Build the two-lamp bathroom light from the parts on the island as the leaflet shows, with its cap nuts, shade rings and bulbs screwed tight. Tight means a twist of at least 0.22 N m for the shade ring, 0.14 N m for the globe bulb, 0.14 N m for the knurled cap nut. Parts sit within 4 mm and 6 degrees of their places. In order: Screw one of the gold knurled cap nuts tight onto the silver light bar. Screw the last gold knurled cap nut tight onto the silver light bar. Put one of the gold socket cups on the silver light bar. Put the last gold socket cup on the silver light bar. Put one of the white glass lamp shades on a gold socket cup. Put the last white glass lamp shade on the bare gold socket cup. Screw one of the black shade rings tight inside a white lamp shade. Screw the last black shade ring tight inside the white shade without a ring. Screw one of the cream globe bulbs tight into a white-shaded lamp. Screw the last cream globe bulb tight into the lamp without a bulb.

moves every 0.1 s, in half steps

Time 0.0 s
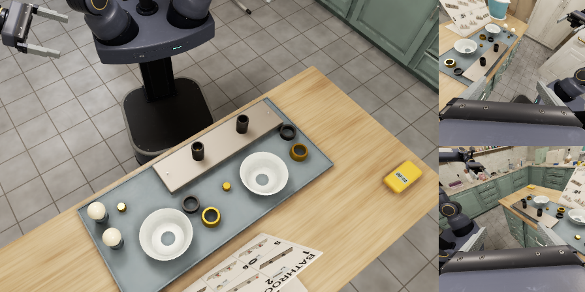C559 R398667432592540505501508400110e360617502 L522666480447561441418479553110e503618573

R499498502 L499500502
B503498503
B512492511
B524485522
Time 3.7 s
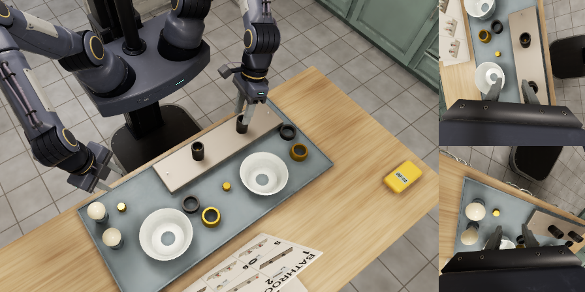C559 R430719352526596511533481593042e374629404 L515707393485594470468524592043e511624483

R499564474468402525500 L478558421516544477500
R501562475474404527500 L477560423515544479500
R501552479481424524500 L477564423516544482500
R499538486490448517500 L477564425518544483500
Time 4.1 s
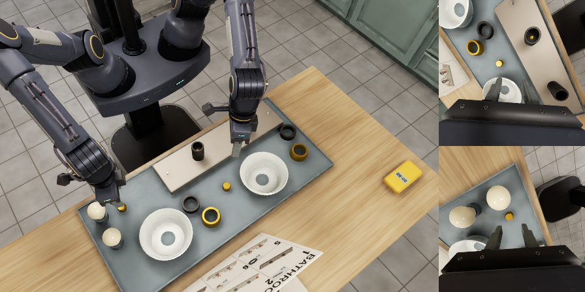C559 R431732346504600502469499595042e379635394 L510720376493599486502514599043e508637459

R499518495495474509500 L480564432518542485500
R500506500498490503500 L481562442516538489500
L490550463510526492500
R500498504 L495534481505514496500
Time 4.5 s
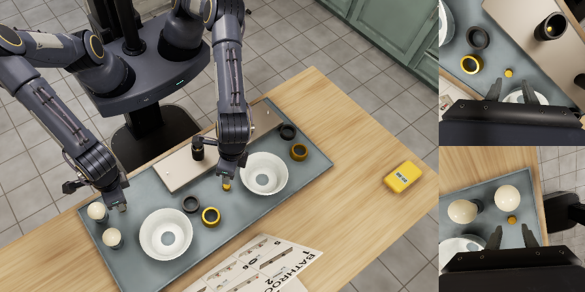C559 R431735345500600500458500591042e381637392 L506733364499600499529501596043e502655441

L499516495501506498500
L500508500
hold
hold
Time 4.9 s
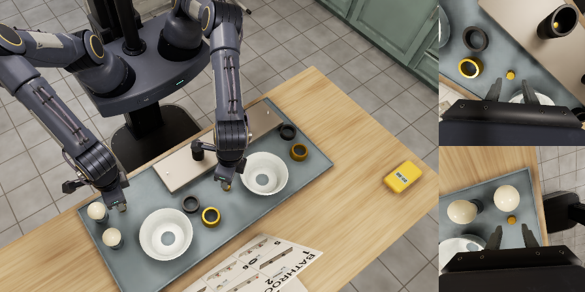C559 R430735346500600500458500591042e381637392 L506735363500600500532500595043e501658439

hold
L501498503
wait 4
R502496504 L501498505
hold
hold
hold
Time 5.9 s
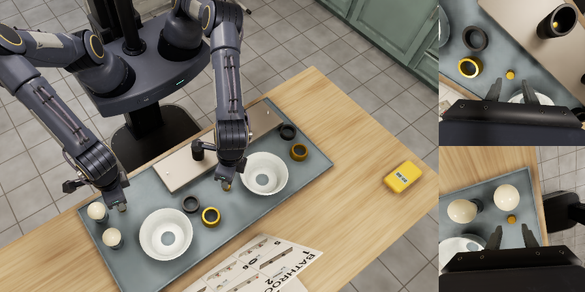C559 R431735346500600500458500591042e381637392 L506735363500600500532500595043e501657439

R498514503 L499514502
R496530502 L497530501
R496542502 L499542502
R498544503 L500544500
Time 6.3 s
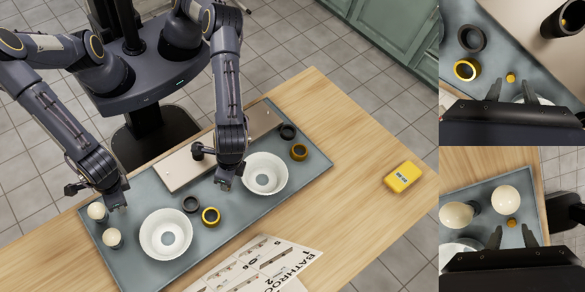C559 R430739345500600500458500591042e381639390 L506739363500600500532500595043e501659438

R500540504 L499540502
R499532502 L499530502
R501516503 L501516503
R501504503
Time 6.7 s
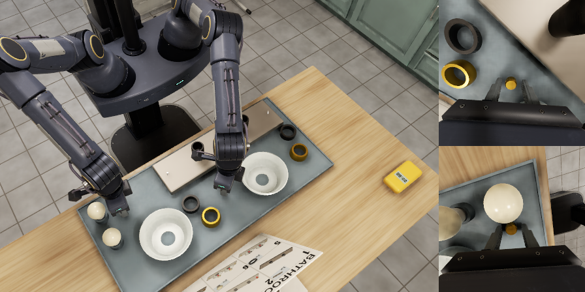C559 R430747346500600500458500591042e382641387 L506747362500600500532500595043e501663437

hold
R501496503500500500476 L501496503500500500475
R501498503
hold
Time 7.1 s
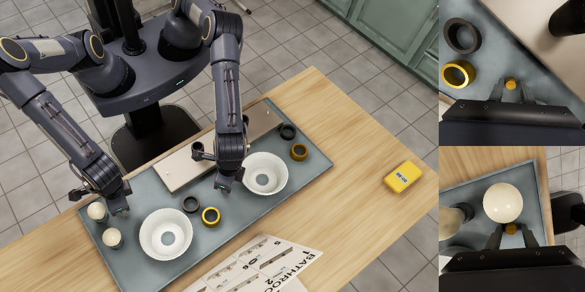C559 R430747346500600501458500591042e382642387 L506747362500600500532500595026e501663437

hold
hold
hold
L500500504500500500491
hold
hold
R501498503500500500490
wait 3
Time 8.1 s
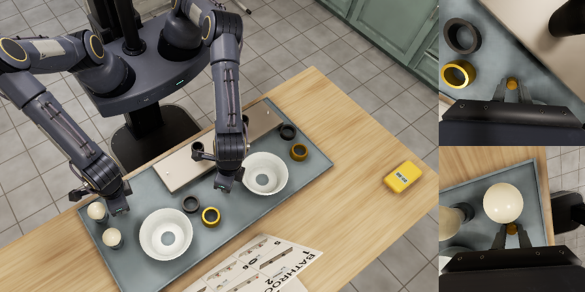C559 R430747346500600501458499591023e382642387 L506747362500600500532500595024e501663437

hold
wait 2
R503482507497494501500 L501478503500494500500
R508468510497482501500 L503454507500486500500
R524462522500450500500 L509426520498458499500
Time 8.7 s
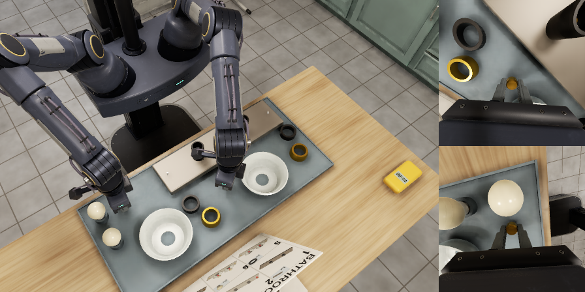C559 R431743347500600500450500587024e382640388 L507742363500600500524500597024e501660437

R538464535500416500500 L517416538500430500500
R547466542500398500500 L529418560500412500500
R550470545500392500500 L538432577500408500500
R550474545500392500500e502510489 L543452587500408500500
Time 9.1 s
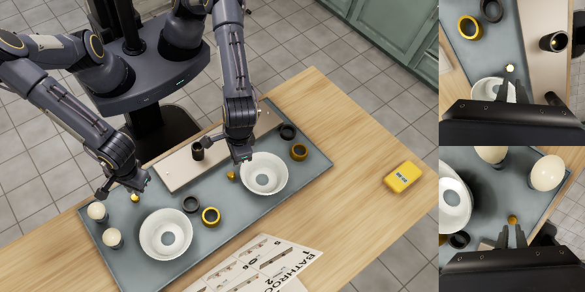C559 R441737355500600500405500530014e382639389 L513726376500600500462500593015e501644448

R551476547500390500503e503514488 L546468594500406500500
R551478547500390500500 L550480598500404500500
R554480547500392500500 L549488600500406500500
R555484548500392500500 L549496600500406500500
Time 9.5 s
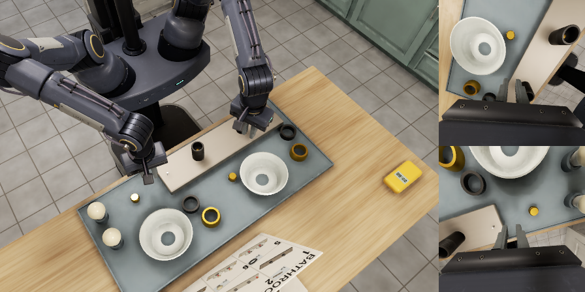C559 R452733364500600500412500453017e384641387 L523723396500600499412501547015e502631463

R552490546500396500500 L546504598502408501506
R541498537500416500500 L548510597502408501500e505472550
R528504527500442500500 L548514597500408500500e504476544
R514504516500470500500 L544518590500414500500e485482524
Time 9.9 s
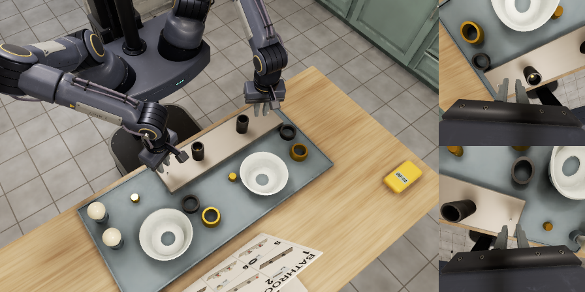C559 R460733371500600500449499414017e388644384 L533725416500600500402500482020e502624474

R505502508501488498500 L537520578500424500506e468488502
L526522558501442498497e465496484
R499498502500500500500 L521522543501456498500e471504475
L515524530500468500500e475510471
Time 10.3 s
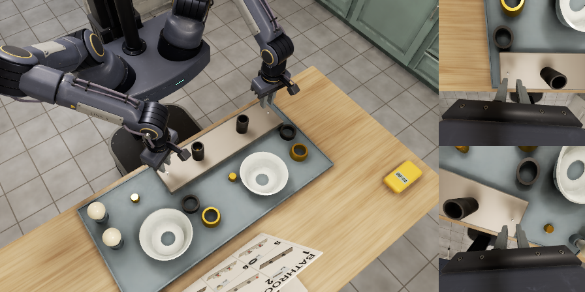C559 R460733371500600500452500413017e388645383 L538730427500600500417500445018e496623472

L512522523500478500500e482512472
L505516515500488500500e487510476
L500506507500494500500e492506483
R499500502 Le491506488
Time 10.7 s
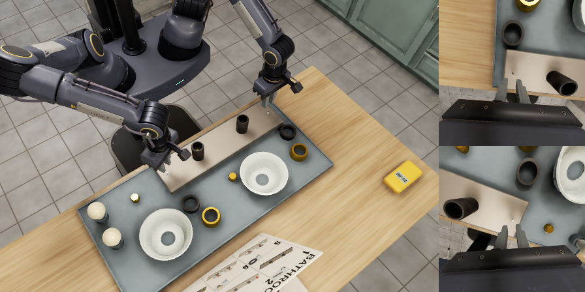C559 R460733371500600500451500413017e388645383 L539733430500600500422500438018e492624468

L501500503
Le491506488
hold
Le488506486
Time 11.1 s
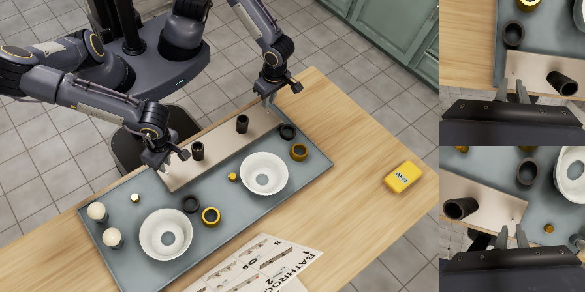C559 R460733371500600500451500413017e388645383 L540733430500600500422500438018e491625466

hold
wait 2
R499498502500500500525 L499498502500500500524
hold
hold
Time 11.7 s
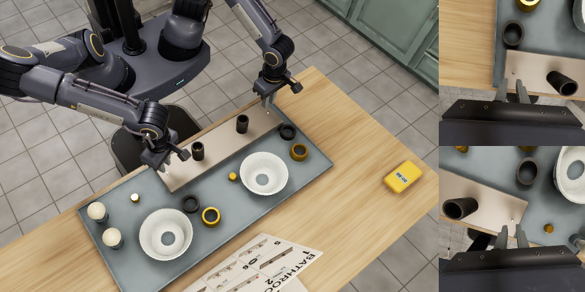C559 R460733371500600500451500413024e388645383 L539733430500600500422500438023e489625465

hold
hold
hold
R497498501500502500500 L500496500
R484498488500514500500 L498482496500508500500e486500496
